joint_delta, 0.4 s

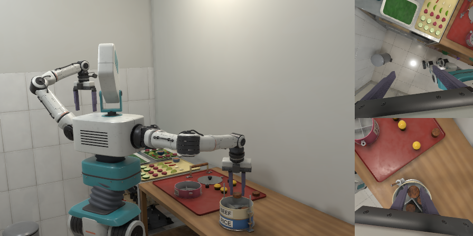R joints 79 123 -87 110 -82 74 -29, 223 -588 951, 15 4 -99, 25 -97 0, 40. L joints 13 138 11 96 142 -105 12, 299 395 1285, 0 0 -100, 0 -100 0, 128. Torso joints 393. Base. Camera -1226 -1109 1568, 86 49 -17, 49 -87 -3

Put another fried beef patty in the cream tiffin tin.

R493491461495488456498499 B500500500
